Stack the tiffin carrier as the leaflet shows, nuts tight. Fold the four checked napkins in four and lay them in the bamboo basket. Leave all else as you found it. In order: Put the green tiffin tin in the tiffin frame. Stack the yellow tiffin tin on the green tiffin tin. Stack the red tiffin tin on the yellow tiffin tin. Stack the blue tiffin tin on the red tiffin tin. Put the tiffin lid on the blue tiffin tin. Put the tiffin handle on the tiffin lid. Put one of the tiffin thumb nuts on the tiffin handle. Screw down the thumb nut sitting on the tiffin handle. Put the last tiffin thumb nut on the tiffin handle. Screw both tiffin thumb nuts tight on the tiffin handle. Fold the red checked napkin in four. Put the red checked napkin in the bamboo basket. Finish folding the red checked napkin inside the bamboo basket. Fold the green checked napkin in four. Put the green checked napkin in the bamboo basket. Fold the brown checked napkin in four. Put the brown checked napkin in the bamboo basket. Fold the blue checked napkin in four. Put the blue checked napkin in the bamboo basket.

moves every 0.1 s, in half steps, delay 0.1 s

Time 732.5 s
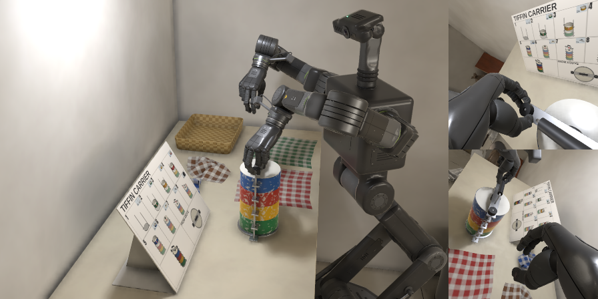C526 R527653646500600499447499415030t515524624i524570626m507570626r490540566l478539560e554633738 L524671567500600500577500564018t515469624i524436625m506436625r490460563l479460557e571606510

L501498498500556500500m500508497r500500497l500500498
L501498498500562500500r500499497l500500498
L501498498500564500500t500491498i499505499m500506498l500500498
L503498500500566500500r500499497l500499498e546528450
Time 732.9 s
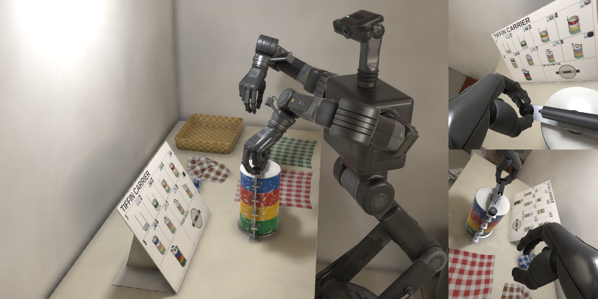C526 R528653646500600499447499415030t515524624i524570626m507570626r490540566l478539560e554633738 L524671567500600500595500531018t515469624i524437625m506436625r490459559l479460554e578610501

L503498500502566501500l500499498
L503498500502566501500r500499498l500499498
L501498498500564500500
L500498500500566500500
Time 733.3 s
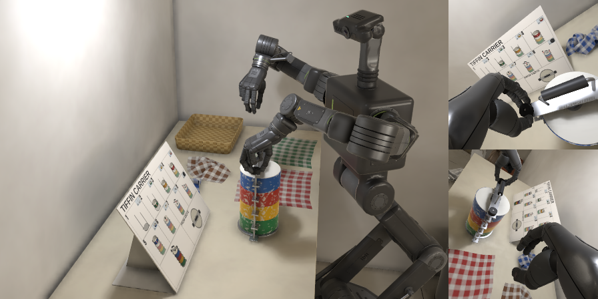C526 R528653646500600499447499415030t515524624i524570626m507570626r490540566l478539560e554633738 L524671567500600500599500488018t515470624i524437626m506436625r490458557l478459552e586617493

L500498500500566500500
L502498501500564500500e520520482
L502498501500564500500
L500498500500566500500
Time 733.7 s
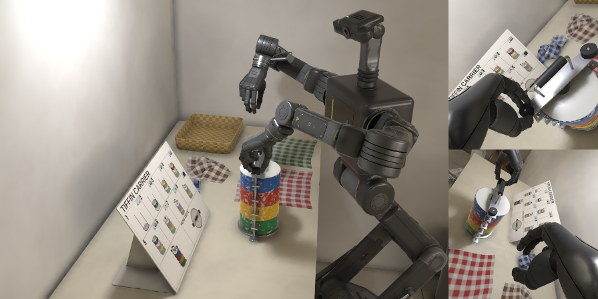C526 R528653646500600499447499415030t515524624i524570626m507570626r490540566l478539560e554633738 L524671567500600500585500447018t515470624i524437626m506436625r490458556l478459551e590621489

L500498500502564501500
L500498500502554501500
L502498501500540500500
L502498501500522500500
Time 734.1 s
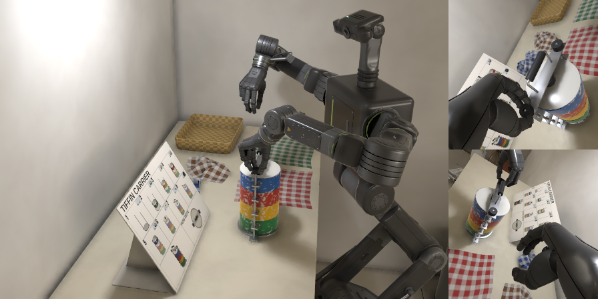C526 R528653646500600499447499415030t515524624i524570626m507570626r490540566l478539560e554633738 L524671567500600501558500418018t515471625i524438626m506437625r490458556l478459551e588626489

Lt500488496i499505498r500499499l500499499
Lm500504498
Lt500487496m500505498
Lt501489497i500504499
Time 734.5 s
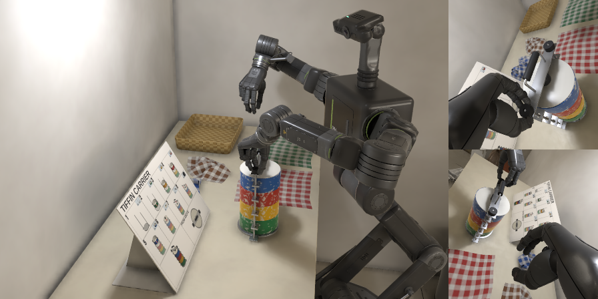C526 R528653646500600499447499415030t515524624i524570626m507570626r490540566l478539560e554633738 L524671567500600500552500415018t515470624i523438625m506437625r490457556l478458551e588627489

Lt500494499i500502500m500502500
Lt501500500i500500501m500501500
Lt500501500i500499500m500499500
Lt500501500i500498500m500498500
Lt500502499i500497499m500497499
Lt500502500i500497500m500497500
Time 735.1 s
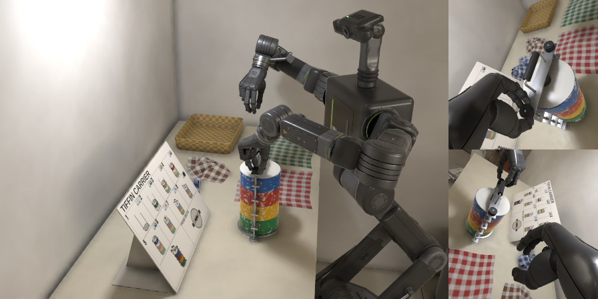C526 R528653646500600499447499415030t515524624i524570626m507570626r490540566l478539560e554633738 L524671567500600500552500415022t514473624i524436626m506435626r490457556l478458551e588627489

Lt500503500i500496500m500497500
Lt500502500m500497500r500501502l500501501
Lr500502504l501502505
Lt501500500i500499500r500502507l500501503
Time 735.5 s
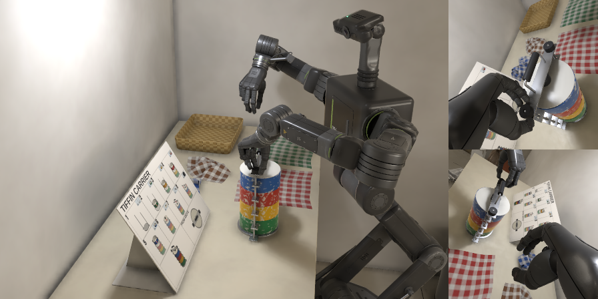C526 R528653646500600499447499415030t515524624i524570626m507570626r490540566l478539560e554633738 L524671567500600500552500415029t514476624i524432625m506431625r490458557l478459552e588627489

L501500498500492500500i500499500l501502505
L501500498500476500500l500500503
L503498500500454500500r500500502l500500503e514472501
L503498500500434500500r500500502l500500502
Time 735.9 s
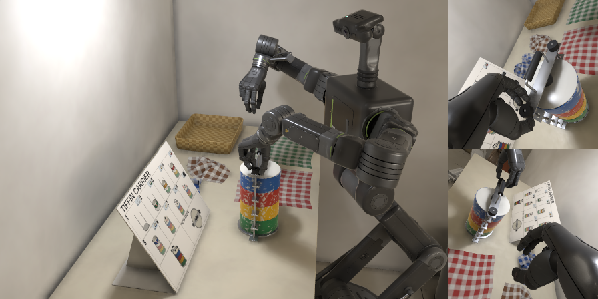C526 R527653646500600499447499415030t515524624i524570626m507570626r490540566l478539560e554633738 L524671567500600500565500424030t515476624i524431626m506431625r490459563l478460557e589625489

L502498501499420502500r500500502
L500498500500414500500r500500502l501500501
L500498500500412500500l501500501
L500498500500412500500
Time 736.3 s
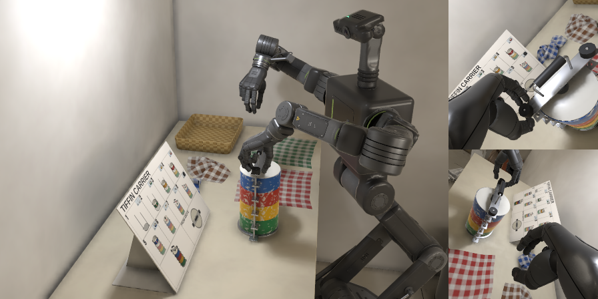C526 R528653646500600499447499415030t515524624i524570626m507570626r490540566l478539560e554633738 L525671567500600500595500469030t515476624i524431626m506431625r490459565l479460558e589617491

L500498500500410500500e452452549
L499498502500412500500l500501501
L500498500500412500500
L500498500500412500500e442458571
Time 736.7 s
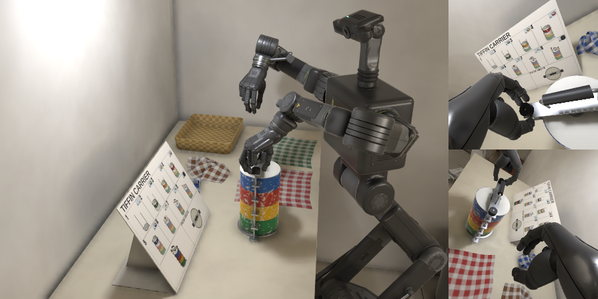C526 R528653646500600499447499415030t515524624i524570626m507570626r490540566l478539560e554633738 L524671567500600500596500527030t515476624i524431626m506431625r490459566l479461559e579609502

L500498500500422500500
L500500500500436500500
L501500498500458500500
L503500497500480500500
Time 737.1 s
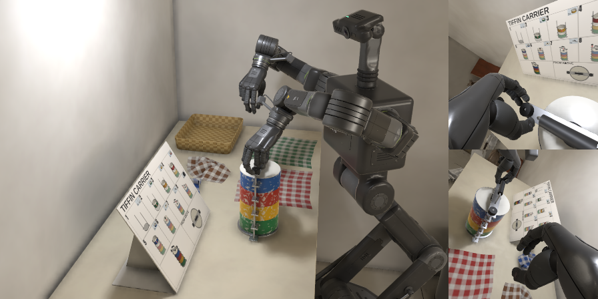C526 R527653646500600499447499415030t515524624i524570626m507570626r490540566l478539560e554633738 L524671567500600500575500566030t515476624i524431626m506431625r490459566l479461560e571604512

L503498497
hold
hold
hold
hold
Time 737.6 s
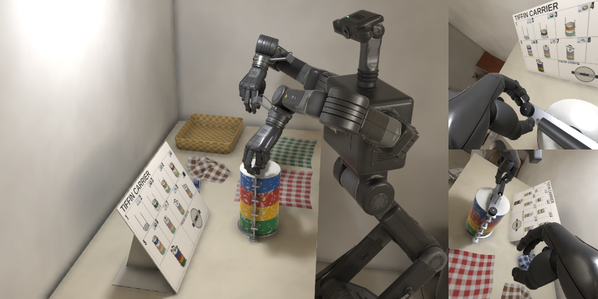C526 R528653646500600499447499415030t515524624i524570626m507570626r490540566l478539560e554633738 L524671567500600500574500568030t515476624i524431626m506431625r490459566l479461560e570604513

Lt500495500i500505500m500505500
hold
Li500506500
Lt500496500m501500500
Lt500496500i500501500
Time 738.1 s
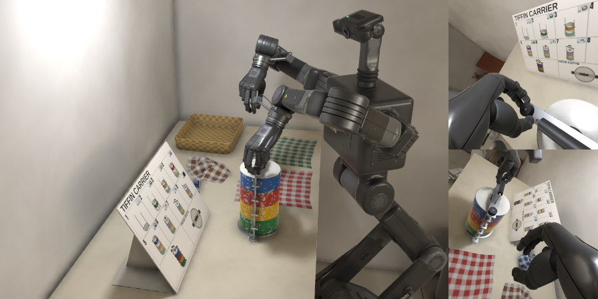C526 R527653646500600499447499415030t515524624i524570626m507570626r490540566l478539560e554633738 L524671567500600500574500567021t515471624i524436626m506434626r490459566l479461560e570604512

Lt500499500m500499500
Lt500497499i499505499m500504499
Lt501492498i499508498m499507498r500500497l501499498
Lt501487496i499510497m500509497
Ll501500497
L503500500500506500500t501487496i499509498r500500497l500500497
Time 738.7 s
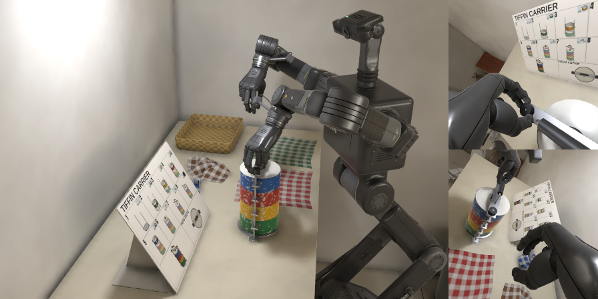C526 R527653646500600499447499415030t515524624i524570626m507570626r490540566l478539560e554633738 L524671567500600500574500567017t515469624i524437625m506435625r490459563l479460557e570604512

L503498500500518500500
L503498500500534500500r500500497l500500498
L503500500500552500500r500500497l500499498e531514458
L503500500500562500500
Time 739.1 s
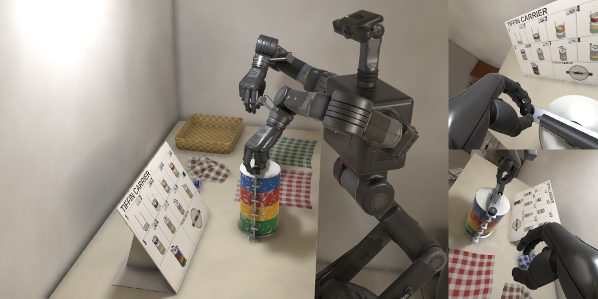C526 R527653646500600499447499415030t515524624i524570626m507570626r490540566l478539560e554633738 L524671567500600499589500546017t515469624i525438626m507435625r490460559l479460554e574606508

L503498500501564498500i498508497r500499497l500499498
L503498500501564498500
L503500500502566501500l500499498e548530451
L503500500502566501500r499499499
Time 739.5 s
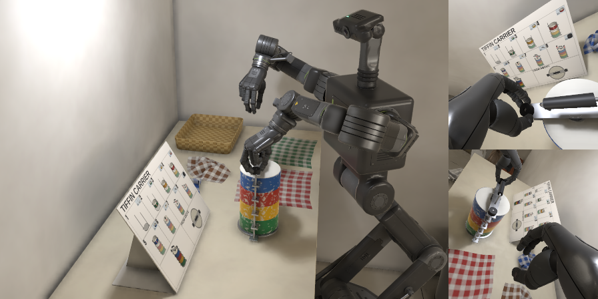C526 R527653646500600499447499415030t515524624i524570626m507570626r490540566l478539560e554633738 L524671567500600500600500504017t515469624i524438625m507436625r490459557l478459552e582611498

L503498500500566500500
L502498501500564500500
L502498501500564500500r500499499
L500498500500564500500
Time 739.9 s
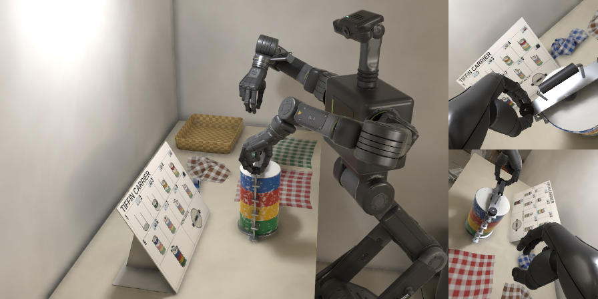C526 R528653646500600499447499415030t515524624i524570626m507570626r490540566l478539560e554633738 L524671567500600500594500466017t515469624i524438625m507436625r490458556l478459551e589617491

L500498500500566500500
L502500501500566500500
L502498501502566501500e497526495
L502498501502558501500
